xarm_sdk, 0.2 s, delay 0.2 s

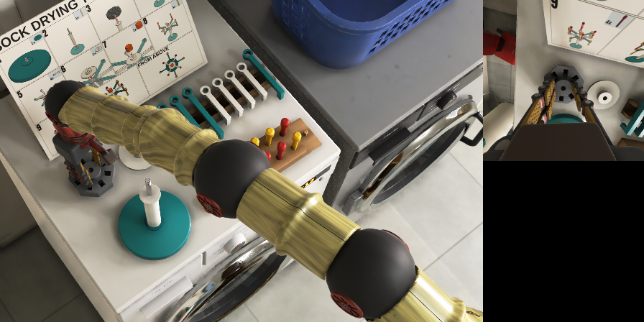R 834 1 45, 0 0 -100, 3 -100 0, 37. Base. Camera 253 343 1496, 22 -35 -91, -78 -62 5
arm.set_servo_cartesian([833.7, 1.0, 44.8, -180.0, 0.3, 1.8])
arm.set_gripper_position(239)
base.move(0.0, 0.0, 0.0)

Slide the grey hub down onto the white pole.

arm.set_servo_cartesian([833.4, 4.6, 66.1, -180.0, 0.3, 1.8])
arm.set_gripper_position(177)
base.move(0.2, 0.0, 0.0)
